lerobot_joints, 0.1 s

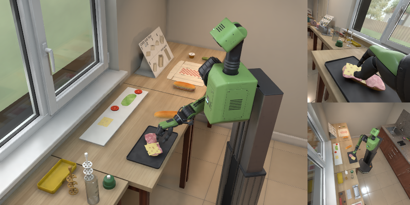R joints -48 33 124 -12 42, 296 -218 80, 37 27 -89, 93 -3 37, 9, tips 15 30 124, 15 64 126, 6 44 75, -10 40 66. Torso joints 853. Base. Camera 606 1194 1281, -15 -82 -55, -99 17 2
{"j1.pos": -48.1, "j2.pos": 33.0, "j3.pos": 123.8, "j4.pos": -12.2, "j5.pos": 42.0, "grip.pos": 9, "thumb_x.pos": 15.1, "thumb_y.pos": 29.8, "thumb_z.pos": 124.5, "index_x.pos": 15.1, "index_y.pos": 63.8, "index_z.pos": 125.7, "middle_x.pos": 6.3, "middle_y.pos": 43.8, "middle_z.pos": 74.6, "ring_x.pos": -9.8, "ring_y.pos": 40.2, "ring_z.pos": 65.8, "t1.pos": 852.5, "forward.pos": 0.0, "left.pos": 0.0, "turn_left.pos": 0.0}

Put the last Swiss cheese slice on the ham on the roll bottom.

{"j1.pos": -45.8, "j2.pos": 36.3, "j3.pos": 123.9, "j4.pos": -14.7, "j5.pos": 45.1, "grip.pos": 21, "thumb_x.pos": 15.1, "thumb_y.pos": 19.3, "thumb_z.pos": 124.4, "index_x.pos": 15.1, "index_y.pos": 73.8, "index_z.pos": 125.7, "middle_x.pos": 6.3, "middle_y.pos": 43.7, "middle_z.pos": 73.9, "ring_x.pos": -9.8, "ring_y.pos": 40.3, "ring_z.pos": 65.2, "t1.pos": 856.3, "forward.pos": 0.0, "left.pos": 0.0, "turn_left.pos": 0.0}
